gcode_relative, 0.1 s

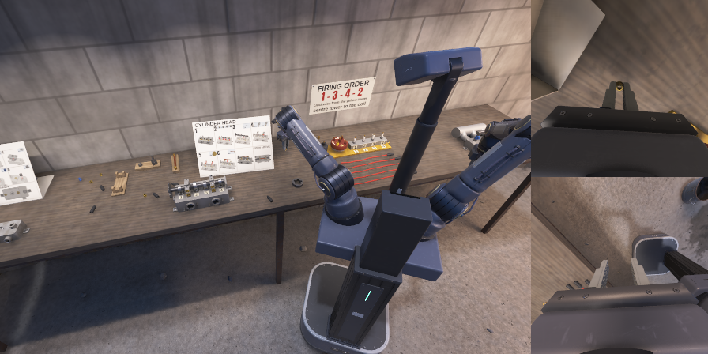R 382 -386 186, 0 0 -100, -100 -1 0, 40. L 510 517 57, 0 0 -100, 88 -47 0, 12. Base. Camera -786 229 1037, 70 23 -68, 29 -96 -2

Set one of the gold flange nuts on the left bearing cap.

T1 G91 G1 X-0.1 Y0.3 Z0.2
T2 G91 G1 X-0.4 Y-4.8 Z18.8 A0.0 B0.0 C0.8 S0.2
